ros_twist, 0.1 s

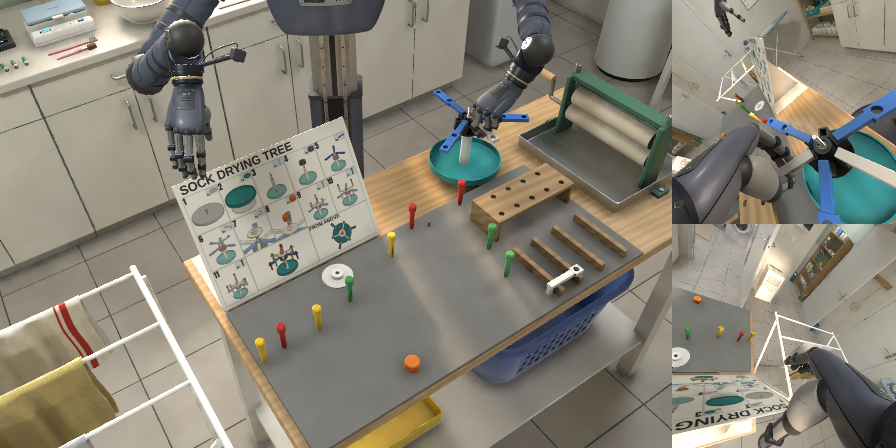R 546 -240 1194, 0 0 -100, 100 0 0, 96, tips 15 -12 123, 21 106 124, 4 106 125, -13 107 122, -28 104 102. L 276 378 1026, -1 -2 -100, -46 89 -1, 10, tips 14 -33 124, 23 -58 126, 6 -58 125, -10 -43 56, -22 -41 51. Base. Camera 1545 81 1984, -71 -5 -71, -1 100 -5

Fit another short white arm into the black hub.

right_twist: {linear: {x: 0.000, y: 0.000, z: 0.000}, angular: {x: 0.00, y: 0.00, z: 0.00}}
right_gripper: {position: 0.096}
right_thumb: {thumb_x: 0.000, thumb_y: 0.000, thumb_z: 0.000}
right_index: {index_x: 0.000, index_y: 0.000, index_z: 0.000}
right_middle: {middle_x: 0.000, middle_y: 0.000, middle_z: 0.000}
right_ring: {ring_x: 0.000, ring_y: 0.000, ring_z: 0.000}
right_little: {little_x: 0.000, little_y: 0.000, little_z: 0.000}
left_twist: {linear: {x: -0.055, y: 0.070, z: -0.001}, angular: {x: 0.01, y: 0.00, z: 1.21}}
left_gripper: {position: 0.000}
left_thumb: {thumb_x: 0.000, thumb_y: 0.000, thumb_z: 0.000}
left_index: {index_x: 0.000, index_y: 0.000, index_z: 0.000}
left_middle: {middle_x: 0.000, middle_y: 0.000, middle_z: 0.000}
left_ring: {ring_x: 0.000, ring_y: 0.000, ring_z: 0.000}
left_little: {little_x: 0.000, little_y: 0.000, little_z: 0.000}
cmd_vel: {linear: {x: 0.000, y: 0.000}, angular: {z: 0.00}}
